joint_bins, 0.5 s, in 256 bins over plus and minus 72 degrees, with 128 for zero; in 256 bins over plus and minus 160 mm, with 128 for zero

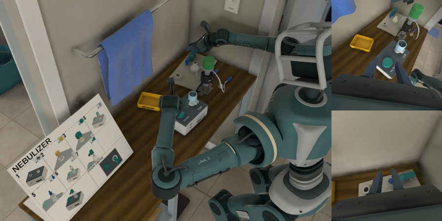R joints 79 21 -79 63 -127 44 31, 734 -78 128, 74 27 -61, 35 -94 0, 24. L joints 91 86 -88 129 -84 48 -6, 424 241 173, 48 -52 -70, -73 -68 0, 48. Torso joints 328. Base. Camera -343 854 1196, 55 -40 -74, -58 -81 1

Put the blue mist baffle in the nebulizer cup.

127 129 127 130 124 128 132 56 128 128 128 128 128 128 128 110 128 128 128 128
